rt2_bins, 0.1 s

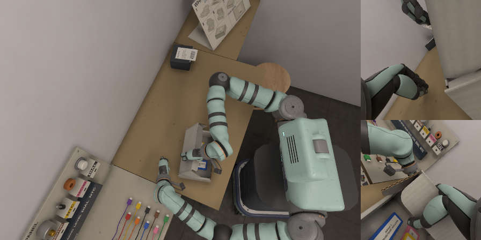R 516 -34 952, 8 0 -100, 100 -6 8, 49, tips 13 10 104, 18 72 105, 4 72 105. L 645 -40 857, 3 -41 -91, -25 88 -41, 0, tips 11 -35 103, 18 -41 105, 3 -41 105. Base. Camera 483 184 1977, 8 -37 -93, -100 -4 -8

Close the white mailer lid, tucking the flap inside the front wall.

0 128 128 128 128 128 128 142 128 126 128 128 129 128 128 129 128 128 128 128 128 128 128 255 128 128 128 128 128 128 128 128 128 128 128 128
